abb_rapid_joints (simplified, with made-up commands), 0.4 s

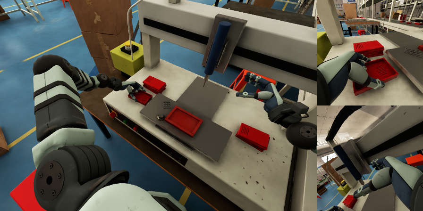R joints 128 7 5 100 -66 26 22, 561 23 261, -1 100 -9, 99 2 12, 81, tips 13 -10 103, 18 89 104, 3 90 105, -11 90 102. L joints 120 63 -13 75 -51 -30 -12, 472 437 19, 6 -74 -67, -100 -9 1, 44, tips 12 0 105, 12 -77 106, 6 -37 60, -8 -34 53. Torso joints 649. Camera 115 47 585, 50 37 -79, 59 -80 0
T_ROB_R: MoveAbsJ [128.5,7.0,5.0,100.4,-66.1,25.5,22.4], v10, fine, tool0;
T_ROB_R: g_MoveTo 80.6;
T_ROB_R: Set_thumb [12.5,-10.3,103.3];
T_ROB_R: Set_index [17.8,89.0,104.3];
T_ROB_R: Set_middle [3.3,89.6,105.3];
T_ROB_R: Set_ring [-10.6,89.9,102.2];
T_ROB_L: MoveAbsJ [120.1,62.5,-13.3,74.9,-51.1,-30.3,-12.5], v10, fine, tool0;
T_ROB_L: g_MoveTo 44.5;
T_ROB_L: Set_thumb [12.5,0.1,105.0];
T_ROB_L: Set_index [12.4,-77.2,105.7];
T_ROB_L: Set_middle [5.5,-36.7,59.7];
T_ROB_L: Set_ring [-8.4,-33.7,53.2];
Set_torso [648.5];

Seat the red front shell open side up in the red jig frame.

T_ROB_L: MoveAbsJ [121.3,62.4,-14.2,75.2,-51.1,-30.4,-12.3], v20, fine, tool0;
T_ROB_L: g_MoveTo 29.5;
T_ROB_L: Set_thumb [13.6,-17.7,105.0];
T_ROB_L: Set_index [13.5,-59.3,105.6];
T_ROB_L: Set_middle [5.5,-36.7,55.3];
T_ROB_L: Set_ring [-8.4,-33.7,49.2];
